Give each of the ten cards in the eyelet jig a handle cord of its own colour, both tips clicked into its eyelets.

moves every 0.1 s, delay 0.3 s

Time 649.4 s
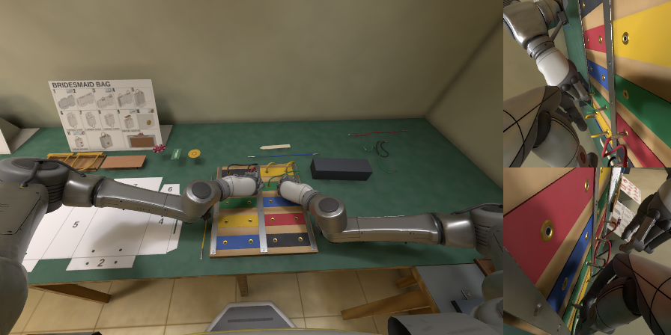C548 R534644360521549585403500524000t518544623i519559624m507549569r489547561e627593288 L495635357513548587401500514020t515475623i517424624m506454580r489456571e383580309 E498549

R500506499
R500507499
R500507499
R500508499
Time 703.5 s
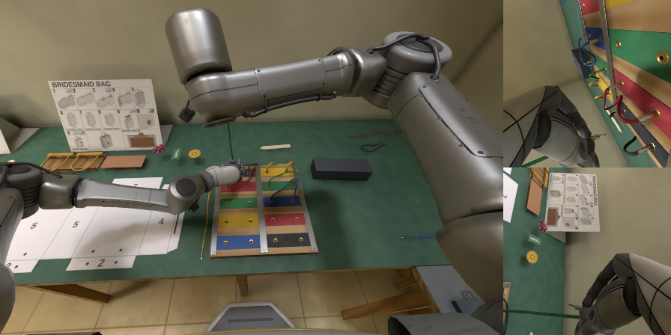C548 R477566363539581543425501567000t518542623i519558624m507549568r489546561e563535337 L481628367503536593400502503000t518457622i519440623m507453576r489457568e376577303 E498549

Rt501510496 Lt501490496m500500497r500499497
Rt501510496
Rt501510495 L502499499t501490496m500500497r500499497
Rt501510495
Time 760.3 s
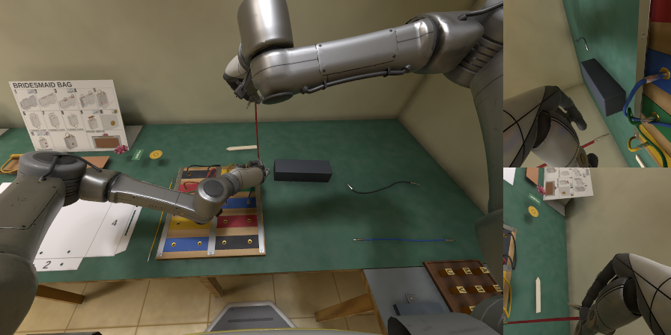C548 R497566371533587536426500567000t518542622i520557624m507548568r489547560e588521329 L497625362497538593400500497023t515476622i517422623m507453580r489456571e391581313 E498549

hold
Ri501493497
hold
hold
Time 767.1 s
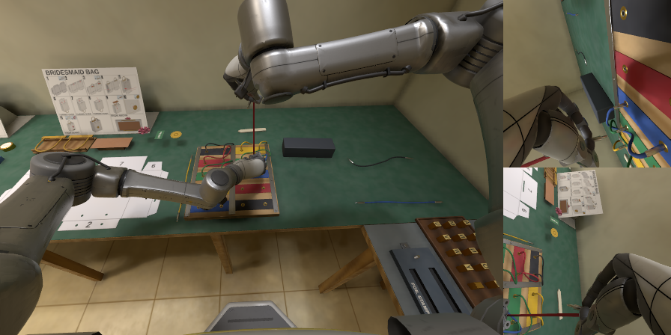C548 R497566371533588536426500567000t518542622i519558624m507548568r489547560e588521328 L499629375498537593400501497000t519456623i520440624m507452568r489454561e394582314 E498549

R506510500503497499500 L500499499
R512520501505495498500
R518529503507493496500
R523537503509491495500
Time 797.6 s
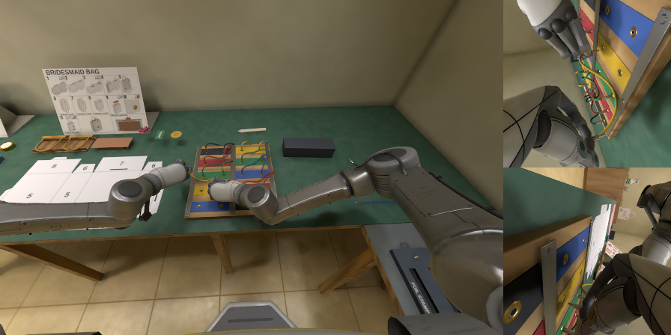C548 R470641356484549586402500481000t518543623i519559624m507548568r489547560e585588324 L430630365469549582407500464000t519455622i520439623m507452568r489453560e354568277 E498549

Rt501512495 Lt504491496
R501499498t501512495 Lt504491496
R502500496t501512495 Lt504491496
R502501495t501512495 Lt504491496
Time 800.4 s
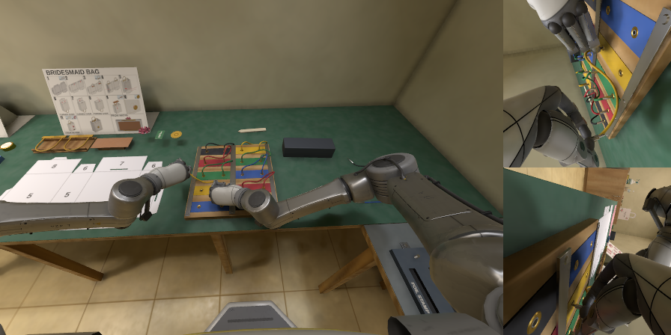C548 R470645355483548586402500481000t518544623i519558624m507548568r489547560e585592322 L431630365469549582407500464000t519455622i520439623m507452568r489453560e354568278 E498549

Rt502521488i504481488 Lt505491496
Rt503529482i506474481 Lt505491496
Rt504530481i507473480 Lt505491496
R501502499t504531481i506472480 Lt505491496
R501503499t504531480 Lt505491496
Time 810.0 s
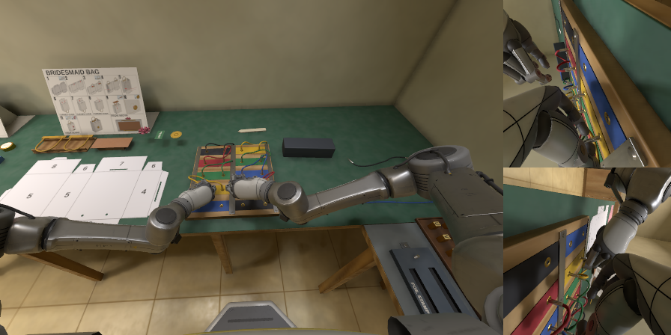C548 R489635355484548586402500481020t516525622i517576624m506547580r489544571e603581318 L450645354468549581407499463008t517466622i518430623m507453573r489455564e365587285 E498549

Li500500501m500500503r500501504
Lt500496499i500503500r500501502
Lt501494500i501505500
Li501506500m500499500
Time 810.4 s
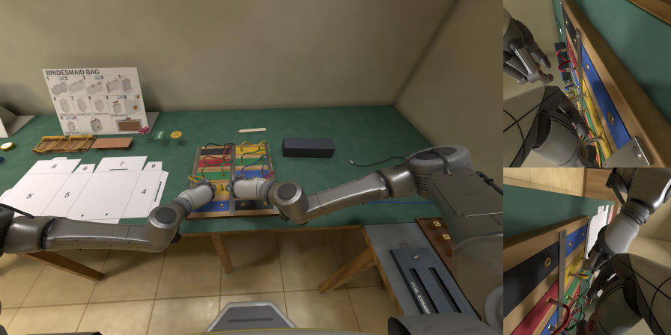C548 R489635355484548586402500481020t516525622i517576624m506547580r489544571e603581318 L450645354468549581407500463007t517466623i518433624m506453579r489456570e365587285 E498549

Lt501495500i501505500
Lt501494500i500505500
Lt501494500i500506500
Lt500499500i500505500
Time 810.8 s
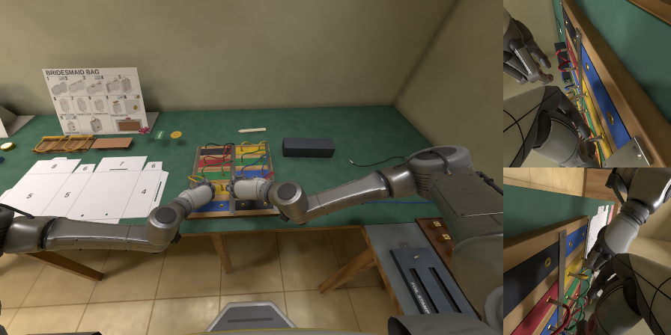C548 R489635355484548586402500481020t516525622i517576624m506547580r489544571e603581318 L450645354468549581407499463000t518460623i519438624m507453580r489456571e365587285 E498549

Lt501495498i501505498
Lt501492497i501507496m500500498r500500498
Lt501492497m500500496r500500497
Li501506497r500500497
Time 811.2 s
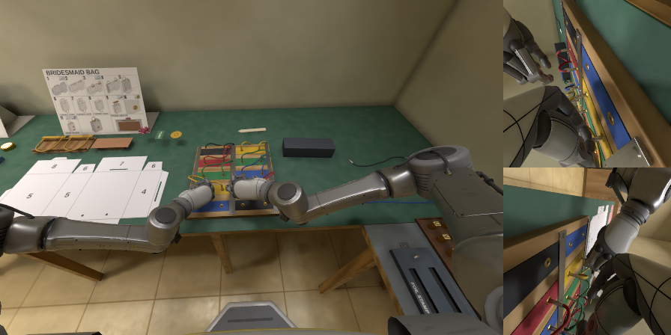C548 R489635355484548586402500481020t516525622i517576624m506547580r489544571e603581318 L450645354468549581407500463000t518458623i519441625m507453580r489456571e365587285 E498549

Lm500500497r500500497
Lm500500498r500499497
Lm500500498
hold
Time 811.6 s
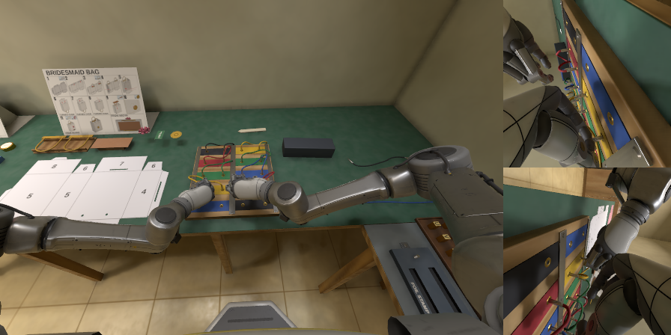C548 R489635355484548586402500481020t516525622i517576624m506547580r489544571e603581318 L450645354468549581407500463000t518457623i519442624m507453576r489456568e365587285 E498549

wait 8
Lm500500501r500500501
Lm500500502
Lr500500502
L500500500
L500502500
L500503500
L500505500
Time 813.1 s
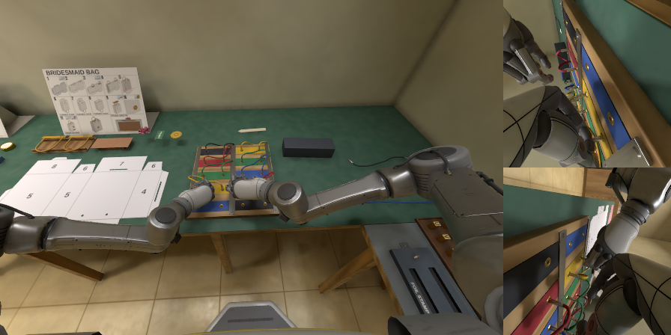C548 R489635355484548586402500481020t516525622i517576624m506547580r489544571e603581318 L450645354468549581407500463000t518457623i519442624m507453576r489456567e365587285 E498549

L500506500
L500507500e502502502
L500506500t501491497i501507497e503501503
L500505500t501490496i501508496
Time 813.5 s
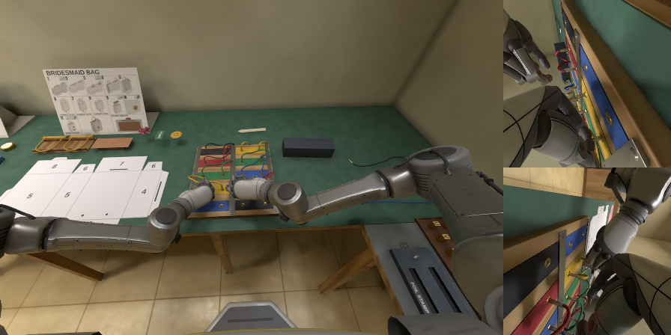C548 R489635355484548586402500481020t516525622i517576624m506547580r489544571e603582318 L450646354468548581407500463000t518457623i519442624m507453576r489455568e365588285 E498549

hold
L500503501500500500500t501488495i502509495m500500499r500500499
hold
Lt501487495i502511495
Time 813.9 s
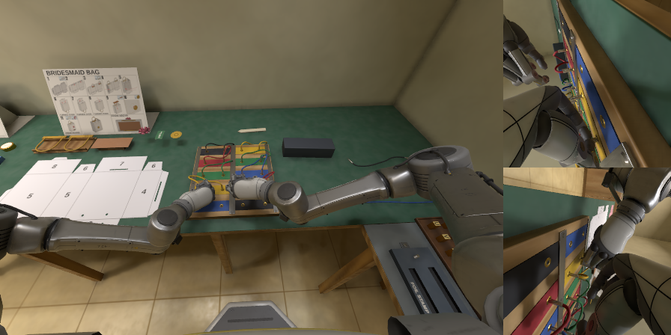C548 R489635355484548586402500481020t516525622i517576624m506547580r489544571e603582318 L450647354468548581407500463000t518457623i519442624m507453576r489455568e365588285 E498549

Lt502486494i502512494r500500499
Lt502485494m499500499
Lt502484493i503513493r500500499
L500503500t502484493r500500499
L500504500t502483492i503514492m500500499
Lt502482492i503515492r500500499
Lt502481492i503515491m500500499
Lt502480492i503516491m500500499
Lt502480491i503517490
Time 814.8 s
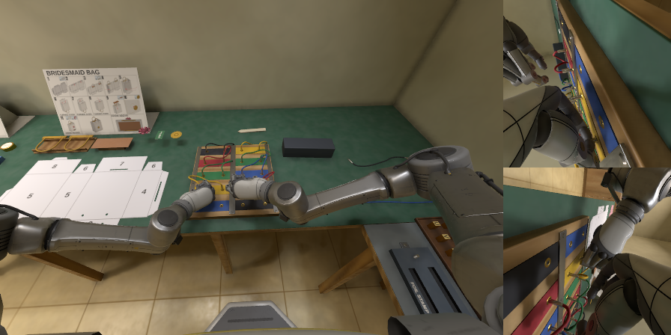C548 R489635355484548586402500481020t516525622i517576624m506547580r489544571e603582318 L450647355468548582407500463000t518457623i519442624m507453574r489455565e365589285 E498549

Lt503479490i503518489m500500499r500499499
Lt503479490
L500505501t503478489i503519488
Lt503477489i504520488m500500499r500500499
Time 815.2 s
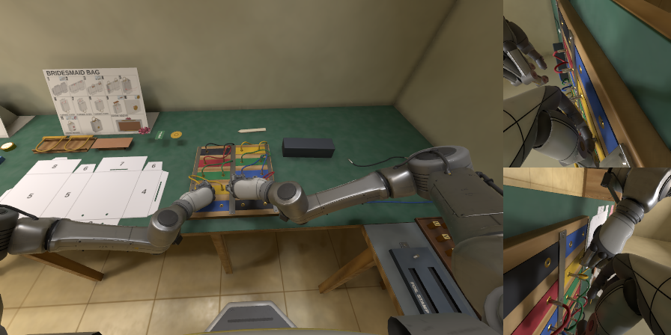C548 R489635355484548586402500481020t516525622i517576624m506547580r489544571e603582318 L450647355468548582407500463000t518457623i520442624m507453573r489455565e365589285 E498549

L499506500t503476488i504520487
L499507500t503475488
Lt504475487i505521486m500499499r500500499
Lt504474486
Lt504473486i505522485
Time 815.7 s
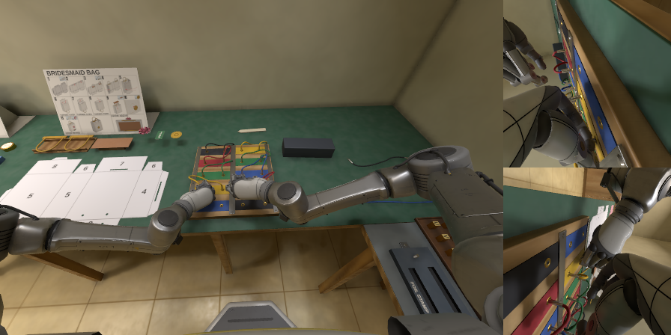C548 R489635355484548586402500481020t516525622i517576624m506547580r489544571e603582319 L450648355468548582407500463000t518457623i519442624m507453571r489455563e365589285 E498549

Lt504473485i505523484m500500499
Lt504472485
Lt503478489i504519488
L500502500t501492497i501507497
L500500500t500501500i500499500m500500501
L500499500
Lt500501500
L500496500t500501500i500498500
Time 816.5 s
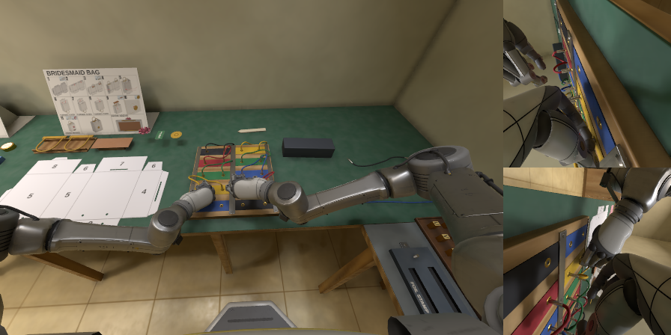C548 R489635355484548586402500481020t516525622i517576624m506547580r489544571e603582318 L450648354468548581407500463000t518457623i519443624m507452570r489455562e365589285 E498549

L500493500t499503500i499496500
L500490500t499507500i499492500m500500502r500501503
L500489499t499508499i499492500r500501505
L500492499t499504499i499496500m500503505r500501506
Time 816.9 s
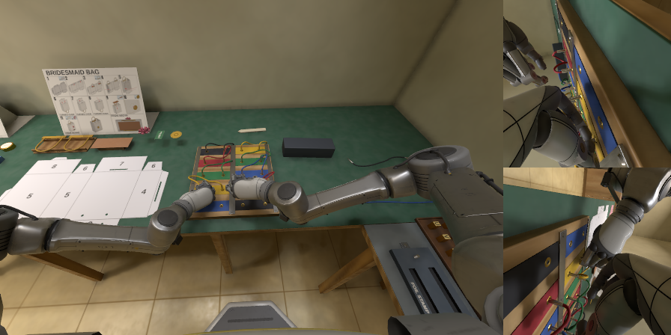C548 R489635355484549586402500481020t516525622i517576624m506547580r489544571e603581318 L450647354468548581407500463000t518459623i520441624m507452571r489455562e365588285 E498549

Lm500500506r500501505
Lt500499500i500501500m500500506r500501504
L501499499m500500502
Lt500499500i500502500m500500503
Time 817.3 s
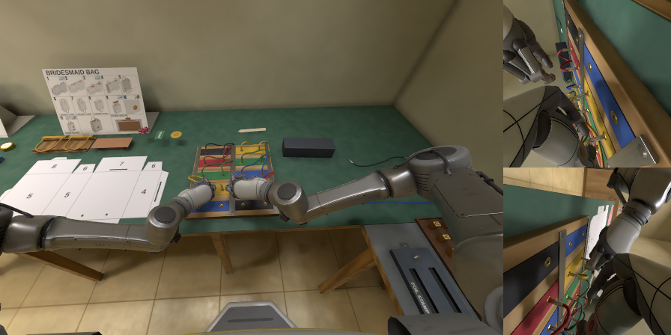C548 R489635355484548586402500481020t516525622i517576624m506547580r489544571e603581318 L450644354468548581407500463007t517466622i518433624m507453573r489456567e364586285 E498549

Lt501496500i501505500
Lt501495500
Li501505500
Lt501495500i500505500
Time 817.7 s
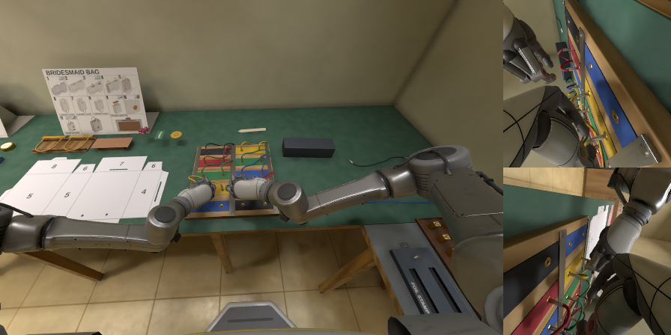C548 R489635355484548586402500481020t516525622i517576624m506547580r489544571e603581318 L450644354468548581407500463005t517465622i518434624m507453579r489457571e364586285 E498549

Lt501496500i500505500
Lt501496500i501505500
Lt501496500i501505499
Lt501495500i500500499
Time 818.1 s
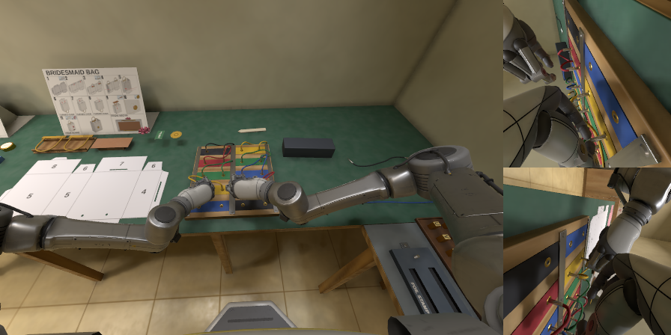C548 R489635355484548586402500481020t516525622i517576624m506547580r489544571e603581318 L450644354468548581407500463000t518458622i519441624m507453580r489457571e364586285 E498549

Lt501494500
Lt501496498i501505497m500500499
Lt500495497i501508497m500500497r500499498
Lm500500496r500500497
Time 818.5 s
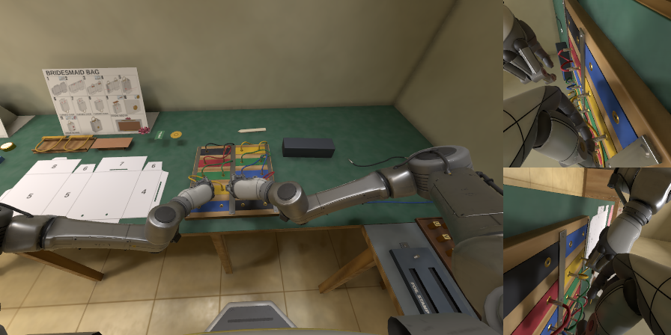C548 R489635355484548586402500481020t516525622i517576624m506547580r489544571e603582318 L450644354468548581407500463000t518457623i519441624m507453581r489457571e364586285 E498549

Lr500500497
Lt501493497i502507497m500500497r500500497
Lt501492497i502508497m500500497r500500497
Li502509496m500500497r500500497
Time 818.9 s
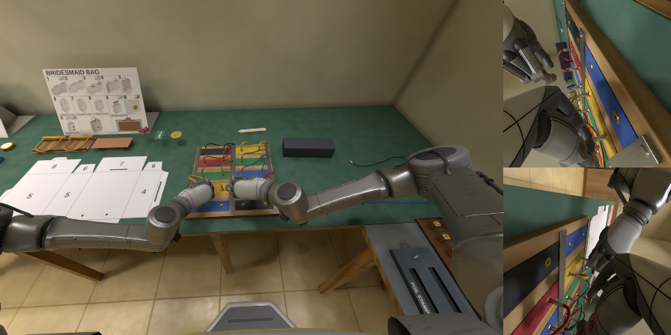C548 R489635355484549586402500481020t516525622i517576624m506547580r489544571e603582318 L450644354468548581407500463000t518457623i519443624m507453577r489456569e364586285 E498549

Lt501491496m500500497r500499497
L500500499t501490495i501510494m500500497
Lt501489495i501511494m500500499
Lt501488495i501512494r500500501
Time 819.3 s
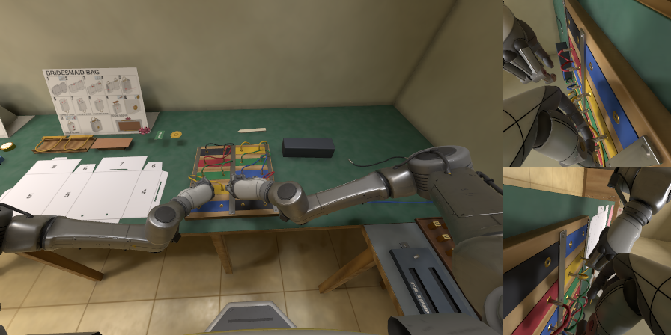C548 R489635355484548586402500481020t516525622i517576624m506547580r489544571e603582318 L450643354468548581407500463000t518457623i521443624m507453574r489456565e364586285 E498549

Lt501487494i501512493m500500501
Lt502486494i502513492
L500501499t502485493i503514492
L500502499t502485493
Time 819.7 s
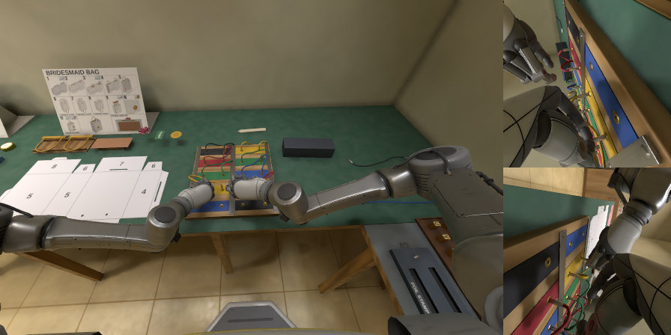C548 R489635355484548586402500481020t516525622i517576624m506547580r489544571e603582318 L450643354468548581407500463000t518457623i520443624m507453572r489455564e364586285 E498549

L500503499t502484493i503515491
L500505499t502483492
L500507500t502482492i503516490
L500509500t502482491i503517489
L500510499t502481491i503518489r500499499
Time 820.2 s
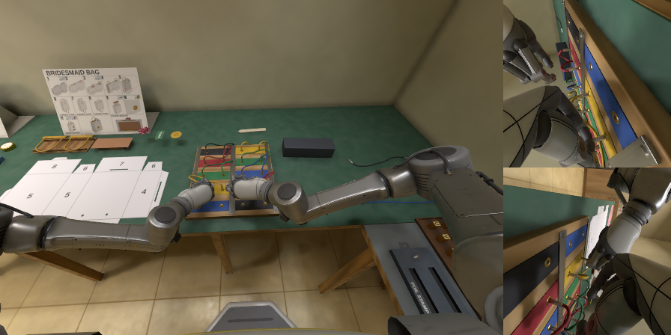C548 R489635355484548586402500481020t516525622i517576624m506547580r489544571e603582318 L450644354468548582407500463000t518457623i519443624m507453572r489456565e364587285 E498549

L499510499t502480491m500500499
Lt503479490i504519488
Lt503478490
L499508500t503477489i505520487
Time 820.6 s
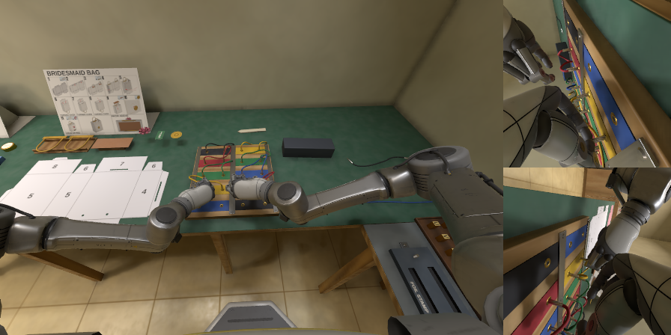C548 R489635355484548586402500481020t516525622i517576624m506547580r489544571e603582319 L450644355468547582407500463000t518458623i520443624m507453573r489455564e365588286 E498549

Lt503477488i505521486r500500499
Lt503476488m500499499
Lt503475488i505522485
Lt503474487
L499510500t503474487i505523484m500500499r500500499e502501502
L499511500t503473486
Lt504472486i506524483
Lt504472485i506525482
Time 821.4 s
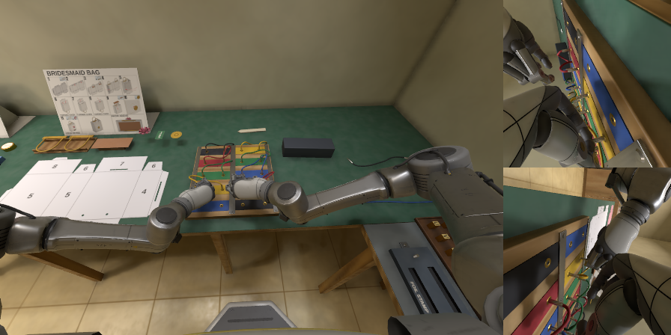C548 R489635355484548586402500481020t516525622i517576624m506547580r489544571e603582319 L450644355468547582407500463000t518458623i519443624m507452571r489455563e365588286 E498549

Lt504471485m500500499r500499499
Lt504470484i506526481
Lt504470483i506526480
Lt504469483i506527480m499500499
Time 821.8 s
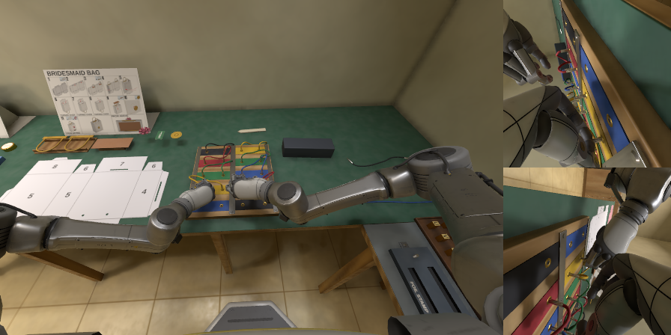C548 R489636355484548586402500481020t516525622i517576624m506547580r489544571e603582319 L450646355468548582407500463000t518458623i520444624m507452570r489454562e365588286 E498549

Lt504469483i506527479
L499508500t504468482r500500499
L499509500t504468482
Lt504468482
Lt504468482m500499499
Lt504468482
Lt504468482
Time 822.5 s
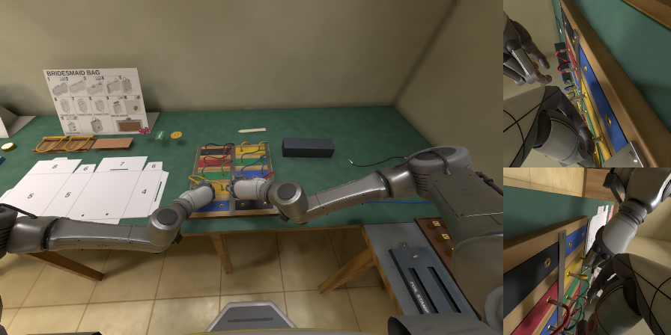C548 R489635355484548586402500481020t516525622i517576624m506547580r489544571e603582319 L450646355468547582407500463000t518458623i520443624m507452568r489454560e365588286 E498549

Lt504468482
Lt504468482
Lt504468482
L499510500t504468482
L499511500t504468482
Lt504468482
Lt504468482
Lt504468482
Lt504468482
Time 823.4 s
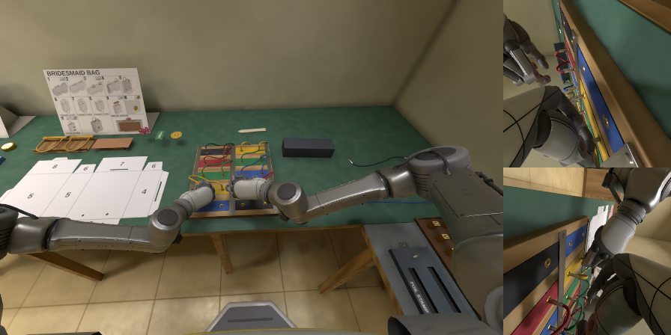C548 R489635355484548586402500481020t516525622i517576624m506547580r489544571e603582319 L450647355468547582407500463000t518458623i520443624m507451568r489454560e365588286 E498549

Lt504468482
Lt504468482
Lt504468482
L499510500t504468482
L499511500t504468482
Lt504468482
Lt504468482
Lt504468482
Lt504468482
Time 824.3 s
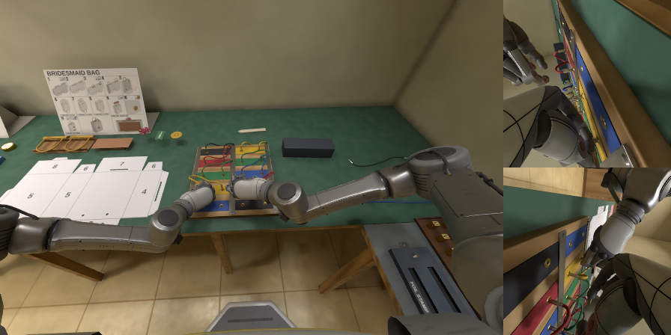C548 R489635355484548586402500481020t516525622i517576624m506547580r489544571e603582319 L450647355468547582407500463000t518458623i520443624m507451568r489454560e365589286 E498549

Lt504468482
Lt504468482
L499508500t503475488i505522485
L500504499t501491497i502508496
L500500499t500501500i500499500
L501499499
L500498500t500501500i499499500
L500496500t500501500i500499500
L500494500t499503500i499497500
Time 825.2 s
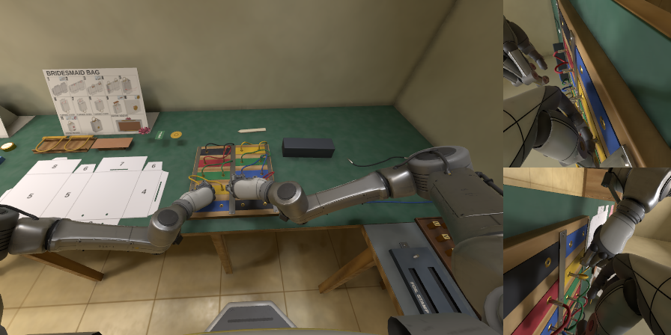C548 R489635355484549586402500481020t516525622i517576624m506547580r489544571e603582318 L450647354468548581407500463000t518458623i520443624m507451568r489454560e365589285 E498549

L500492500t499507500i499491500m500502503r500501503
L500491499t499507499i499490499m500501503r500502506
L500494499t499503500i499494500m500501508r500503507
Li500499500r500502507
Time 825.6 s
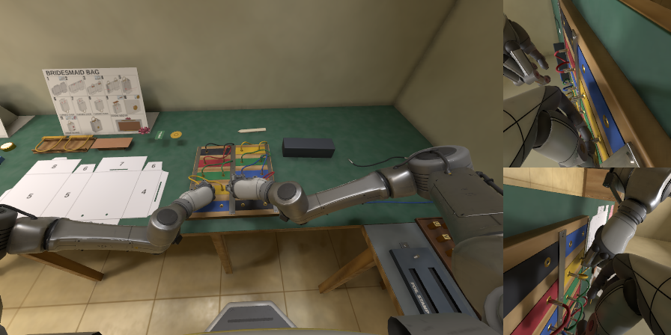C548 R489635355484548586402500481020t516525622i517576624m506547580r489544571e603581318 L450646354468548581407500463000t518460623i519441624m507451568r489454560e365588285 E498549

Lt500499500m500500507
Lm500501504r500500503
Li500501500m500501503
Lm500500502
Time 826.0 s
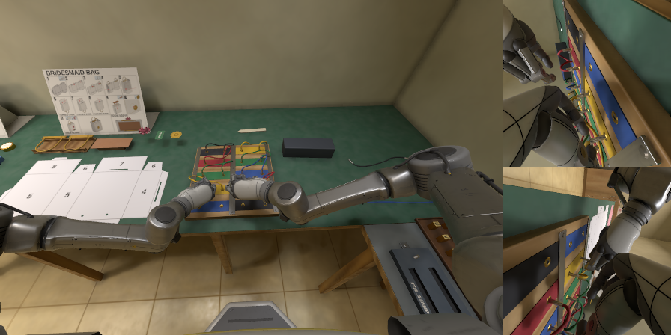C548 R489635355484548586402500481020t516525622i517576624m506547580r489544571e603582318 L450644354468548581407500463007t517466623i518432624m507453575r489457568e365587285 E498549

Lr500500501
L500500499
hold
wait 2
Lt501496500i500504500
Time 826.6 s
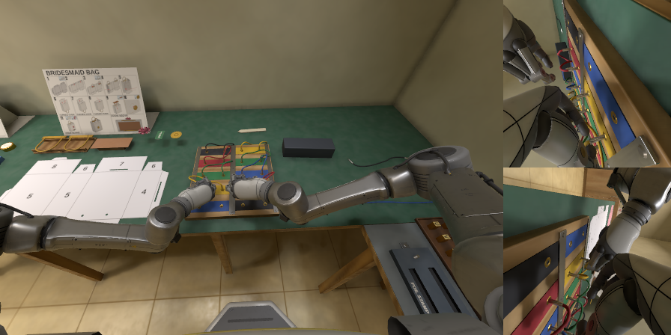C548 R489635355484548586402500481020t516525622i517576624m506547580r489544571e603582318 L450644354468548581407500463006t517465622i519433624m507453580r489457571e365587285 E498549

Lt501495500i500505500
Lt501495500i501505500
Lt501495500i501505500
Lt501495500i501505500
Lt501495500i500505500
Lt500499499i500502499
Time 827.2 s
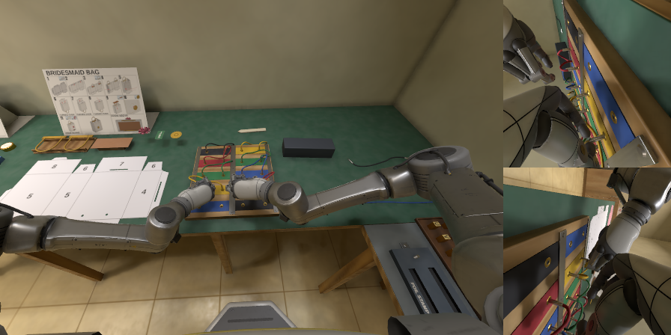C548 R489635355484548586402500481020t516525622i517576624m506547580r489544571e603582318 L450644354468548581407500463000t518461622i519437624m507453580r489457571e365587285 E498549

Lt501494498i501506497m500500499r500500499
Li501507497m500500497r500500497
Lt501494498
L500499499m500500497r500500497
Lm500500497r500499497
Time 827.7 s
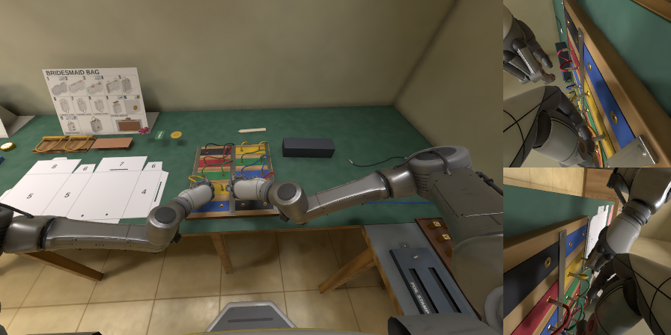C548 R489635355484548586402500481020t516525622i517576624m506547580r489544571e603582318 L450644354468548581407500463000t518457622i520441624m507453579r489457571e364587285 E498549

hold
Lr500499498
hold
hold
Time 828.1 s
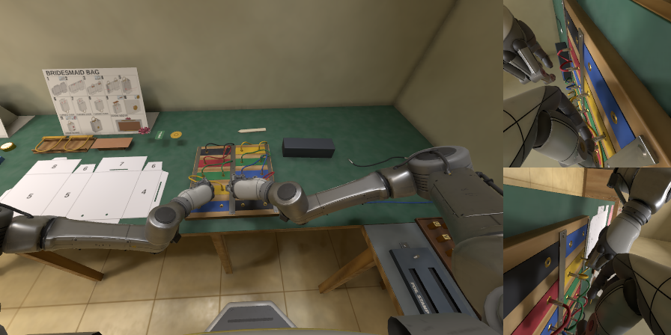C548 R489635355484548586402500481020t516525622i517576624m506547580r489544571e603582318 L450644354468548581407500463000t518457623i519442624m507453575r489456567e364587285 E498549

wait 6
Lr500500501
Lm500500501
Lr500500502
Lm500500502
hold
L500501500
L500503500
L500504499
L500506499
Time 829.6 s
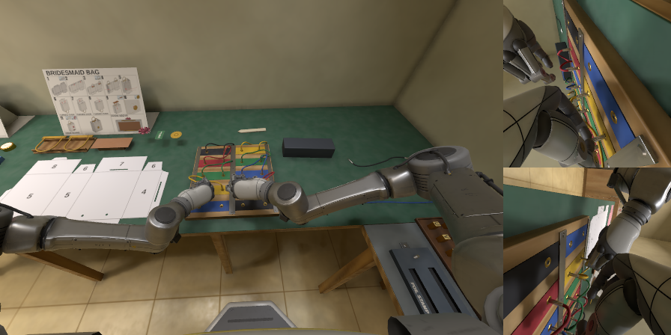C548 R489635355484548586402500481020t516525622i517576624m506547580r489544571e603582318 L450644354468548581407500463000t518457623i519442624m507453576r489456567e364587285 E498549

L500507500
L500506500
L500505500t501492497i501507497
hold
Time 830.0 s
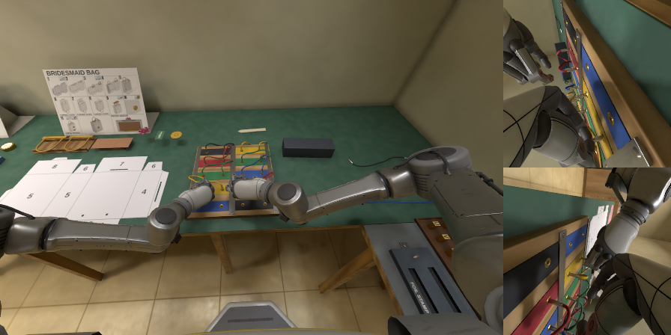C548 R489635355484548586402500481020t516525622i517576624m506547580r489544571e603582318 L450646354468548582407500463000t518457623i519442624m507453576r489456567e365588285 E498549

Lt501490497i502508496m500500499
hold
Lt501489496i502510495r500500499
Lt501488495m500500499
Lt501488495i501511494
Lt502487494i502512493r500500499
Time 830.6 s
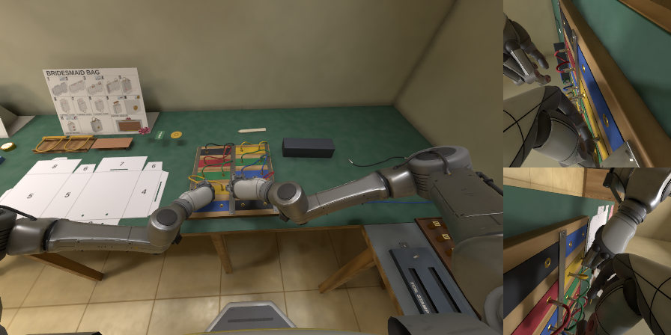C548 R489635355484548586402500481020t516525622i517576624m506547580r489544571e603582318 L450646354468548582407500463000t518457623i520442624m507453575r489456567e365588285 E498549

L500500500t502486494m500499499r500500498
L500499499t502485494i503513493m500499498e501497504
L501498499t502485493i502514492m500500497r500499498
L501497499t502484493i501515491m500500497r500499498
Lt502485493m500500497r500499497
Lt502486493i503513492m500499497
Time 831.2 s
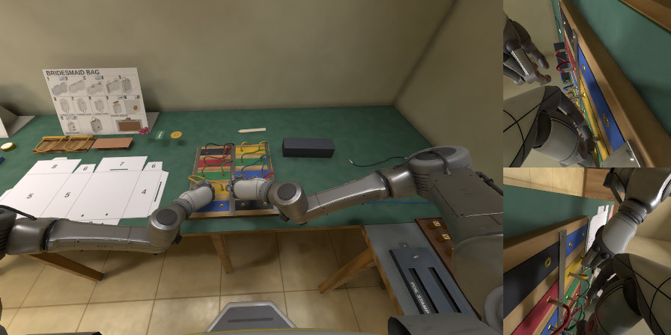C548 R489635355484549586402500481020t516525622i517576624m506547580r489544571e603582318 L450646354468548581407500463000t518457623i523442624m507452573r489455565e365587285 E498549

Lt502486494i503512493r500499498
Lt502487494m500499498
Lt502487494
Lt501487494i498512493r500500499
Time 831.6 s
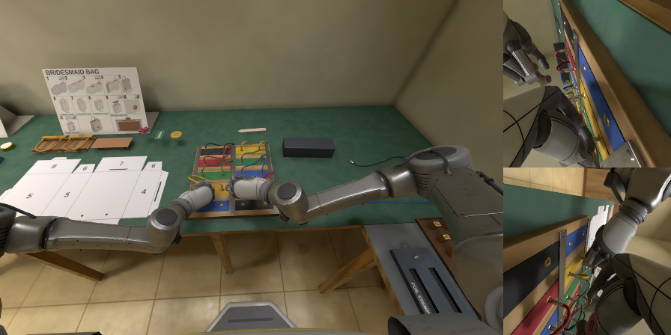C548 R489635354484549586402500481020t516525622i517576624m506547580r489544571e603581318 L450646354468548581407500463000t518457623i519442624m507452570r489454562e365587285 E498549

Lt501487494
Lt501487494
Lt501487495
Lt501487494
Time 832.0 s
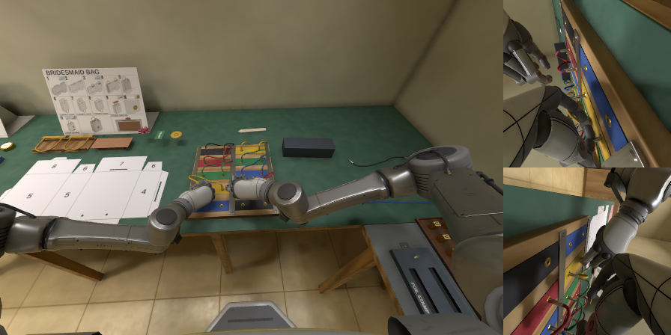C548 R489635355484548586402500481020t516525622i517576624m506547580r489544571e603581318 L450646354468548581407500463000t518457623i523442624m507451568r489453561e365587285 E498549

L500498499t501488494
L500497499t501487494
L500496499
L501495499
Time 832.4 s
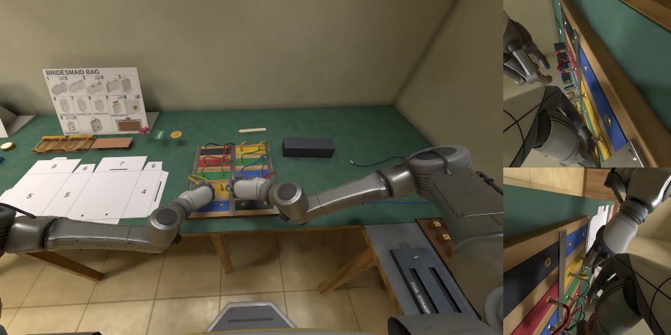C548 R489635355484548586402500481020t516525622i517576624m506547580r489544571e603581318 L450646354468548581407500463000t518457623i519442624m507451568r489454560e365587285 E498549

hold
hold
hold
hold
